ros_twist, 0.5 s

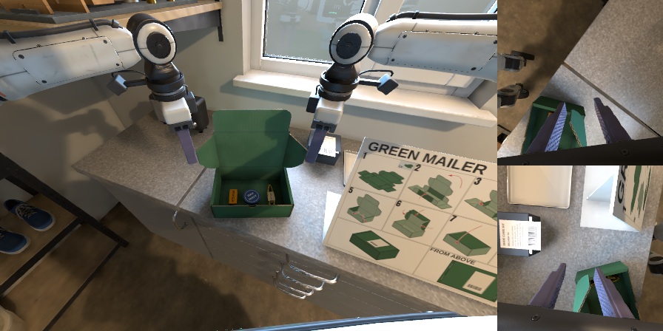R 494 -216 176, 5 -3 -100, -88 48 -6, 54. L 519 128 177, 5 2 -100, 94 35 5, 53. Base. Head -5 47. Camera 150 -7 502, 68 -6 -73, -8 -100 0

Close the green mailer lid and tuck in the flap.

right_twist: {linear: {x: 0.065, y: -0.007, z: 0.013}, angular: {x: -0.10, y: 0.06, z: 0.78}}
right_gripper: {position: 0.058}
left_twist: {linear: {x: 0.063, y: -0.001, z: 0.014}, angular: {x: 0.12, y: 0.02, z: -0.77}}
left_gripper: {position: 0.058}
cmd_vel: {linear: {x: 0.000, y: 0.000}, angular: {z: 0.000}}
head: {pan: 0.00, tilt: 0.00}
